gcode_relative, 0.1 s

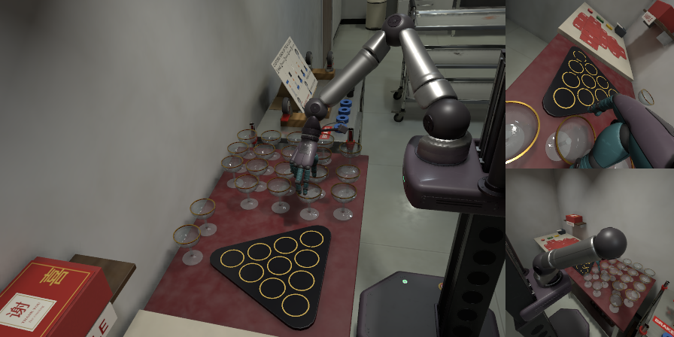R 445 6 139, 0 0 -100, 21 98 0, 88, tips 15 -4 125, 23 98 127, 6 101 125, -10 40 66, -21 39 60. Base. Camera 242 1113 960, 28 -78 -56, -96 -27 -9

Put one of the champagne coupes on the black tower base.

G91 G1 X0.0 Y0.0 Z0.0 A0.0 B-0.2 C0.1 S92.9
